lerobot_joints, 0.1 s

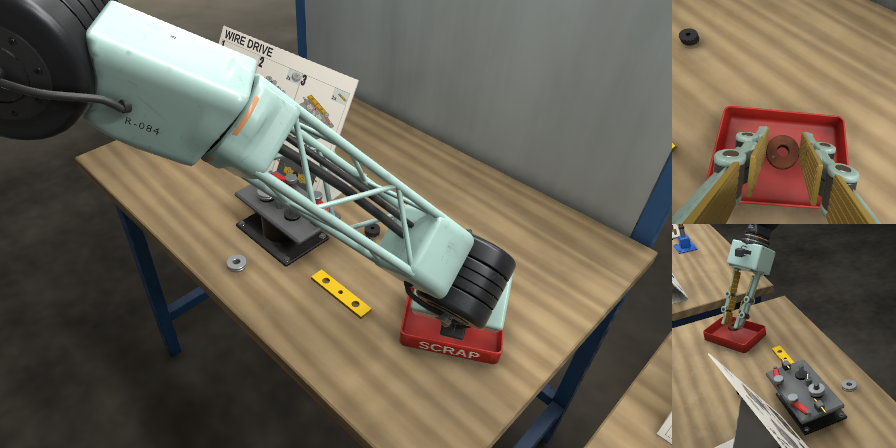R joints 42 60 72 49 47 74, 914 -551 68, 51 29 -81, 49 -87 0, 38. Torso joints 155. Camera 350 -854 802, 51 54 -67, 73 -69 0
{"j1.pos": 42.3, "j2.pos": 59.6, "j3.pos": 72.5, "j4.pos": 49.1, "j5.pos": 47.2, "j6.pos": 74.2, "grip.pos": 22, "t1.pos": 155.1}

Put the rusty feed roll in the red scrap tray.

{"j1.pos": 42.3, "j2.pos": 60.9, "j3.pos": 72.8, "j4.pos": 50.6, "j5.pos": 46.0, "j6.pos": 72.1, "grip.pos": 17, "t1.pos": 155.0}
